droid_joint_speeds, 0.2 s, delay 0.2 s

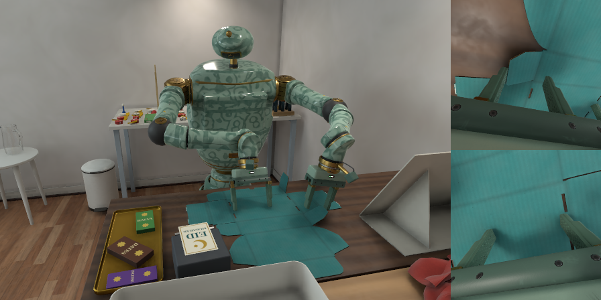R joints 88 19 -90 96 80 -98 110, 570 -41 18, 40 0 -91, 0 -100 0, 107. L joints 95 20 -87 55 120 -94 62, 660 141 47, 1 -20 -98, 0 -98 20, 59. Torso joints 207. Base. Camera 1383 -303 518, -92 19 -34, 21 98 0

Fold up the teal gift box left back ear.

[0.00, 0.00, 0.00, 0.00, 0.00, 0.00, 0.00, 0.03, -0.09, 0.11, 0.25, 0.05, 0.23, 0.11, -0.19, 0.47, 0.000, 0.000, 0.000, 0.00]
